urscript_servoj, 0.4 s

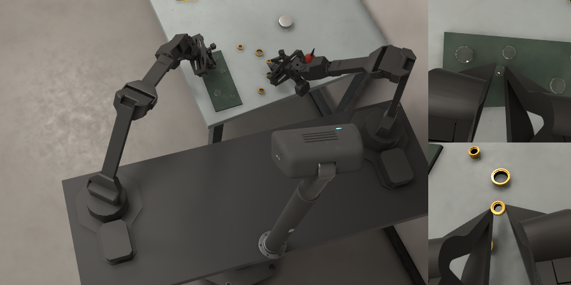R joints 47 10 129 87 -18 103, 403 -189 29, 66 27 -70, 46 -88 10, 16. L joints 41 42 65 -148 -60 -70, 443 16 34, -9 -52 -85, -99 15 2, 11. Camera -489 350 1705, 36 -14 -92, -27 -96 4
servoj([0.8252, 0.1660, 2.2496, 1.5147, -0.3082, 1.8061]) # right
rq_move(192) # right
servoj([0.7146, 0.7286, 1.1358, -2.5883, -1.0403, -1.2261]) # left
rq_move(212) # left

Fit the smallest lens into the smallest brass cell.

servoj([0.7512, 0.1461, 2.2314, 1.4444, -0.0557, 1.7876]) # right
rq_move(202) # right
servoj([0.7477, 0.7367, 1.1111, -2.5643, -1.0178, -1.2027]) # left
rq_move(221) # left
